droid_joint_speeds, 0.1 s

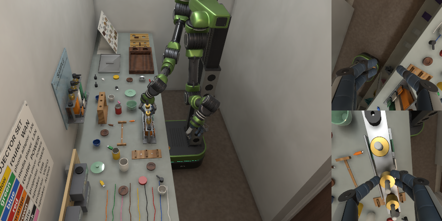R joints -70 51 44 -36 -86 -105, 370 394 161, -4 0 -100, -99 10 4, 25, tips 0 -23 144, 12 16 146, -12 23 147. L joints 94 14 118 40 -110 132, 117 657 218, 0 0 -100, 91 42 0, 42, tips 0 30 146, 12 -29 146, -12 -29 147. Torso joints 705. Base. Camera 455 1545 1288, -13 -71 -69, -99 11 7

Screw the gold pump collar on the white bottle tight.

[0.00, -0.02, 0.04, 0.00, -0.01, -0.01, 0.76, 0.000, -0.018, 0.001, 0.000, 0.016, 0.002, 0.000, 0.013, 0.001, 0.00, -0.01, 0.02, 0.00, -0.01, 0.00, 0.67, 0.000, 0.000, 0.000, 0.000, 0.000, 0.000, 0.000, 0.000, 0.000, 0.000, 0.000, 0.000, 0.00]
